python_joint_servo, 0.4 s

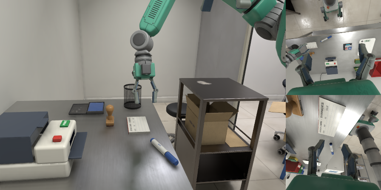R joints 131 21 1 104 17 -32 -118, 487 -312 1005, 0 40 -92, -100 3 1, 51. L joints 146 0 61 89 -31 -75 65, 400 -33 1305, 0 0 -100, 0 100 0, 116. Torso joints 438. Camera 667 404 1280, -22 -92 -33, -98 22 3
right.servo_j([2.287, 0.358, 0.009, 1.815, 0.298, -0.564, -2.064])
right.gripper.move(0.051)
left.servo_j([2.545, 0.005, 1.065, 1.547, -0.537, -1.317, 1.127])
left.gripper.move(0.116)
torso.move(0.438)

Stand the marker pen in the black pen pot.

right.servo_j([2.206, 0.265, 0.144, 1.768, 0.250, -0.580, -2.084])
left.servo_j([2.545, 0.002, 1.065, 1.546, -0.536, -1.317, 1.128])
